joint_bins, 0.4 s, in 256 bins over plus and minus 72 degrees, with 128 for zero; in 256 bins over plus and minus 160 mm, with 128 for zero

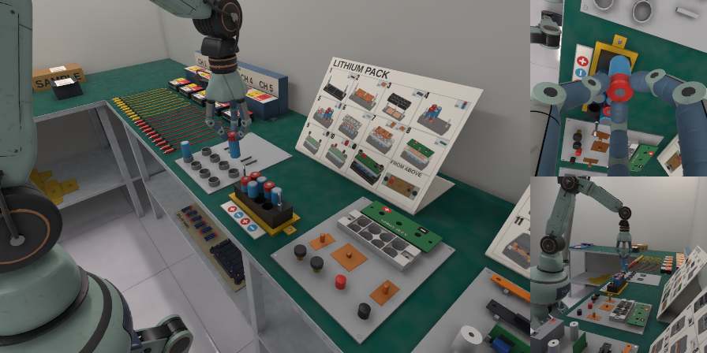R joints -12 5 107 -2 58 28, 402 88 167, 0 1 -100, 97 -24 0, 21, tips 0 -17 147, 17 10 146, -16 10 147. Torso joints 178. Base. Camera 73 -491 490, 48 67 -57, 79 -62 -5

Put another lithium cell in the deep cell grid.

150 124 135 133 125 103 12 128 128 128 128 128 128 128 128 128 128 128 128 128
